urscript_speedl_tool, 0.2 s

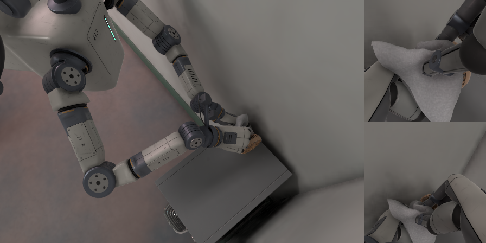R 139 744 269, 29 88 37, 95 -21 -25, 0, tips 15 36 125, 16 55 126, 6 45 63, -10 43 56, -22 42 51. L 163 840 255, 25 63 -73, -96 7 -26, 21, tips 18 -22 124, 15 -72 125, 6 -45 63, -10 -43 56, -22 -41 51. Camera 855, -7 92 39, 100 7 0

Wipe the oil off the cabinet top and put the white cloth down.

speedl(in_tool([0.000, 0.000, 0.000, 0.00, 0.00, 0.00]), a=5) # right
rq_move(255) # right
set_thumb([0.000, 0.000, 0.000]) # right
set_index([0.000, 0.000, 0.000]) # right
set_middle([0.000, 0.000, 0.000]) # right
set_ring([0.000, 0.000, 0.000]) # right
set_little([0.000, 0.000, 0.000]) # right
speedl(in_tool([0.000, 0.000, 0.000, 0.00, 0.00, 0.00]), a=5) # left
rq_move(238) # left
set_thumb([0.000, 0.000, 0.000]) # left
set_index([0.000, 0.000, 0.000]) # left
set_middle([0.000, 0.000, 0.000]) # left
set_ring([0.000, 0.000, 0.000]) # left
set_little([0.000, 0.000, 0.000]) # left
